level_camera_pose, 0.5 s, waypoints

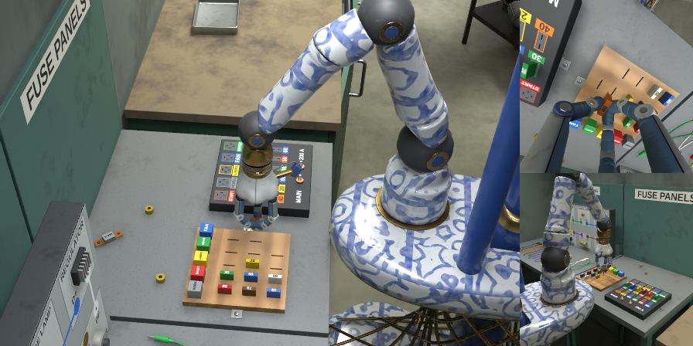R 6 1117 1064, 1 100 -1, -8 -1 -100, 3, tips 0 -12 145, 4 6 143, -6 6 143. Base. Camera 1212, 1 68 74, 100 -1 0
R502779516501600499492499400003t500500500i500500500m500500500 B500500500

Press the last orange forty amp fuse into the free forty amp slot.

R508779544501600499492499400040t500534474i468478464m533478464
